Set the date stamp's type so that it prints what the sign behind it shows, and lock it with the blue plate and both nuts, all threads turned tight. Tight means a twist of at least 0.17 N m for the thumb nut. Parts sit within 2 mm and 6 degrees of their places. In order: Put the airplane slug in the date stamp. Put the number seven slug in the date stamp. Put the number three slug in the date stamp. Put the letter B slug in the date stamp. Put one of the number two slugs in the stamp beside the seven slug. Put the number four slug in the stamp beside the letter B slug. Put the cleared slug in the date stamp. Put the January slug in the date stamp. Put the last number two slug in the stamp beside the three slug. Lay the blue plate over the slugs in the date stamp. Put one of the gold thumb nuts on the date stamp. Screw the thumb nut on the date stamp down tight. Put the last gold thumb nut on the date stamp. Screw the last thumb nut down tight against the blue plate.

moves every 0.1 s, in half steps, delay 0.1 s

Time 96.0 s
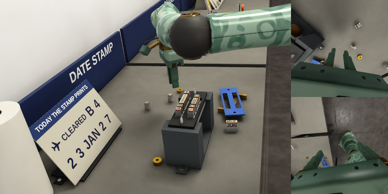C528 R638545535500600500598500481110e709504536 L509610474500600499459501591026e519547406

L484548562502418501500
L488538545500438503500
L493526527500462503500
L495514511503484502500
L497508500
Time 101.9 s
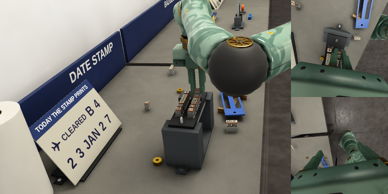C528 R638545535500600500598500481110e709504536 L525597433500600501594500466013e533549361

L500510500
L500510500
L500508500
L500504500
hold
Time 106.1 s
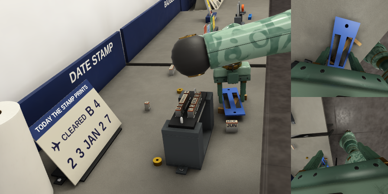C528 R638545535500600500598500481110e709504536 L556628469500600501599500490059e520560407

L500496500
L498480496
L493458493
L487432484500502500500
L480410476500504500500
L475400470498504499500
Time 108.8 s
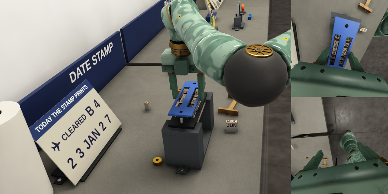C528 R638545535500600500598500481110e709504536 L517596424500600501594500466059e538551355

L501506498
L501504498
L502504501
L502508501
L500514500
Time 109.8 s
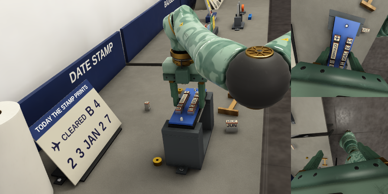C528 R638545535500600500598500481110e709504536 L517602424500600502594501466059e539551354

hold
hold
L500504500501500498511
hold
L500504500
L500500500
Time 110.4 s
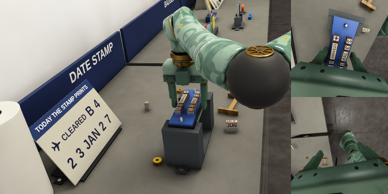C528 R638545535500600500598500481110e709504536 L517602424500600502594500466070e539552354

L501494498
L501474498499496502500
L495454497499488502500
L482450487494466501500
L469458478487442501466
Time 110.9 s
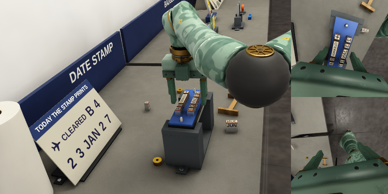C528 R638545535500600500598500481110e709504536 L516596423500600501596501473070e538550355

L459480471484422501500
L457500467484412499500e488496514
L457508467483408496500e486500517
L457510467483406493500
L459512469484406491500
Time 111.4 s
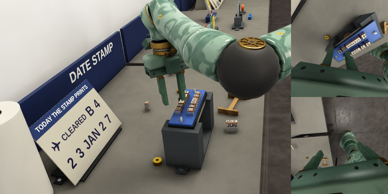C528 R638545535500600500598500481110e709504536 L505593415507599488588499548036e535548359

L459512469485406490500
L459512471489408488500
L462512474492414487500
L469514481495430489500
L479514488497452493500
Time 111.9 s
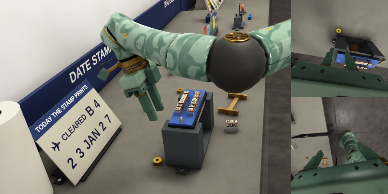C528 R638545535500600500598500481110e709504536 L493597407530595495517500599036e532548363

L490510493500478497500
L500506497500494500500
hold
L500502500
hold
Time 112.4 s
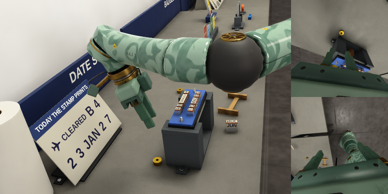C528 R638545535500600500598500481110e709504536 L492599407532595498507500600036e532548363

hold
hold
L498514499
L494530501500502503500
L494548501
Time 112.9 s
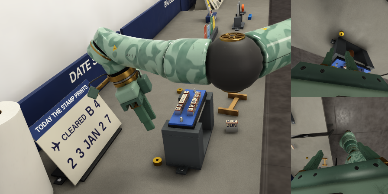C528 R638545535500600500598500481110e709504536 L491603407531595498508500600036e532548364

L500560500
L501564498500500500500
L501562498
L501564498
L500562500
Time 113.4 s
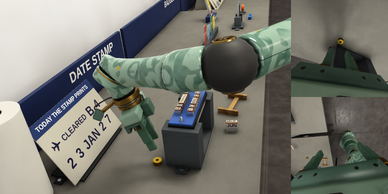C528 R638545535500600500598500481110e709504536 L491620407532595497508500600036e530550366

L500554500
L501546498
L501530498
L500516500
L500508500
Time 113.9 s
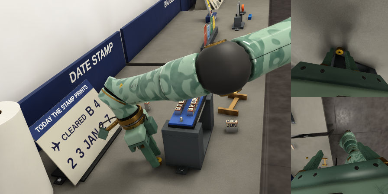C528 R638545535500600500598500481110e709504536 L491631407531595498508500600036e529552368

hold
L500500500
L500500500500500500477
hold
hold
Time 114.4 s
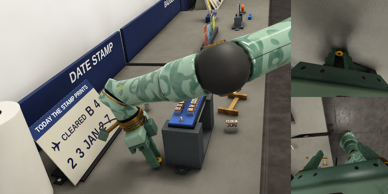C528 R638545535500600500598500481110e709504536 L491631407531595497508500600022e529552369

hold
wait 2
L502478501
L502452501
L501424498
L501402498
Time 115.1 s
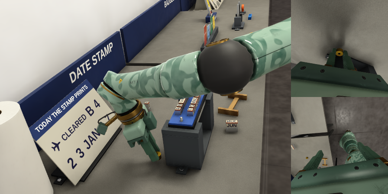C528 R638545535500600500598500481110e709504536 L491619407531595498508500600022e530550366

L506390499501494498500
L510388500500484497500e511492478
L524406497498460499500e520496468
L538430495498436499500e533496453
L549454493501420498500
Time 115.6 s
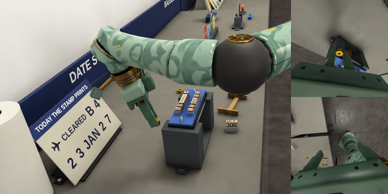C528 R638545535500600500598500481110e709504536 L496596406530595506480500598022e536548357

L552470492501412498500
L550480491501410498500
L546488493501416498500e563496444
L535496495501432498500
L522504496501456498500
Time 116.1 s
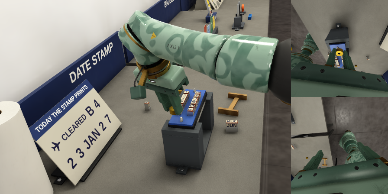C528 R638545535500600500598500481110e709504536 L508591404518595526418499557022e552545342

L512508496500478500500
L504508501500492500500
L500506500
L500504500
L501502498
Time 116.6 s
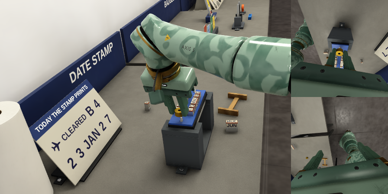C528 R638545535500600500598500481110e709504536 L509593404515595528412500548022e555545340

hold
hold
hold
L501500506
L503502510
L504504508
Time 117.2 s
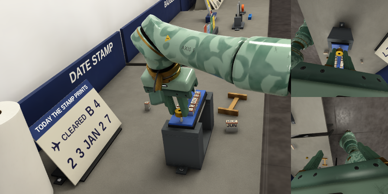C528 R638545535500600500598500481110e709504536 L510594405515595528413500549022e555545340

L504506505501500498500
L500506503
L500508500
L500506500
L500504500
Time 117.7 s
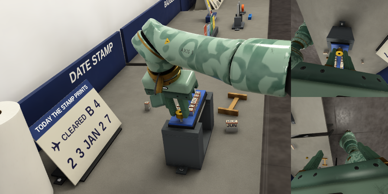C528 R638545535500600500598500481110e709504536 L510596406516595528413500549022e554545341

L500504500
L501506498
L501506498
L501506498
L502506501
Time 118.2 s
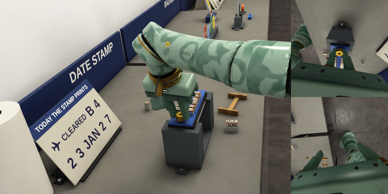C528 R638545535500600500598500481110e709504536 L510597406516595528413500549022e554546341

L502506501
hold
L500502500
hold
hold
L500502500500500500513
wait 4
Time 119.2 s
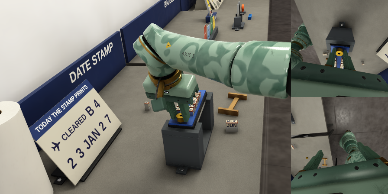C528 R638545535500600500598500481110e709504536 L510598406516595528413500549031e554546341

hold
L500500500495500504500
L503500500484500509500e495496504
L503500500476500513500
L502500501475500514500
